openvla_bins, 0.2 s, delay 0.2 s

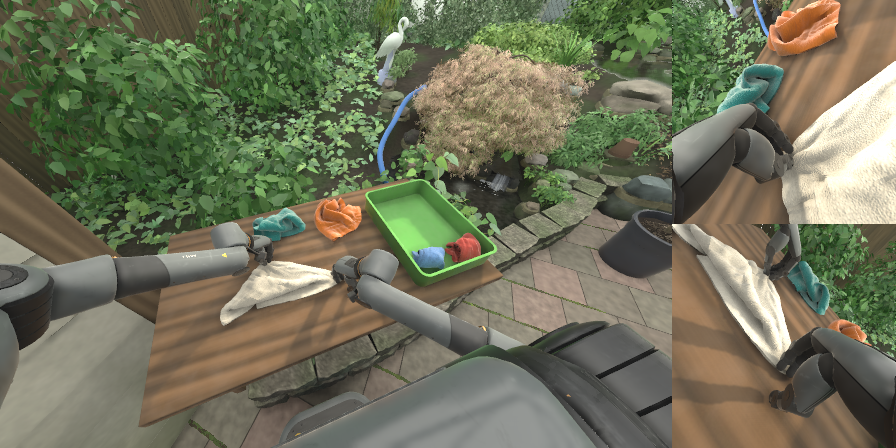R 27 191 725, 1 70 72, -67 -53 53, 30, tips 17 23 123, 26 70 125, 6 70 125, -15 70 121. L -246 130 780, -3 78 62, -24 60 -76, 0, tips 17 -41 122, 24 -57 124, 6 -58 124, -13 -54 121. Base. Camera 681, 0 -68 -73

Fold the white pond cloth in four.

128 128 128 128 128 128 80 128 128 128 128 128 127 128 128 128 128 128 128 128 128 128 128 127 128 7 128 129 129 128 128 128 128 127 129 128 128 128 128 128 128
